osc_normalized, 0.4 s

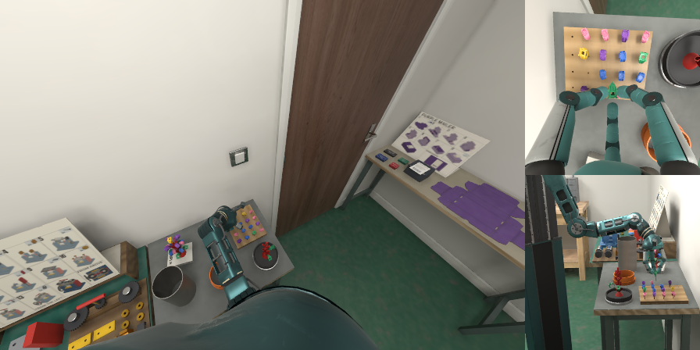R 440 286 103, 29 -14 -95, -90 -39 -21, 19, tips 0 -16 152, 14 8 153, -18 11 152. Base. Head 20 47. Camera 105 27 880, 64 23 -73, 34 -94 0

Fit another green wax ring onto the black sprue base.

[-0.349, -0.439, -0.002, -0.254, -0.243, -0.109, 0.80, 0.000, 0.000, 0.000, 0.000, 0.000, 0.000, 0.000, 0.000, 0.000, 0.000, 0.000, 0.000, 0.000, 0.000]
